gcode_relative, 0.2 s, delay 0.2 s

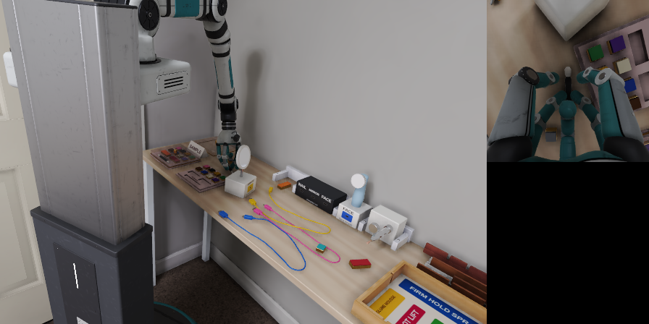R 547 -47 33, -23 -24 -94, 11 96 -27, 30, tips 0 -36 147, 35 -11 147, 8 10 148, 12 -17 93, -10 -2 147. Base. Camera -567 -613 625, 83 38 -42, 45 -89 9

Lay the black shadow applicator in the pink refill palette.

G91 G1 X-18.0 Y7.9 Z7.3 A0.0 B0.0 C2.3 S14.9
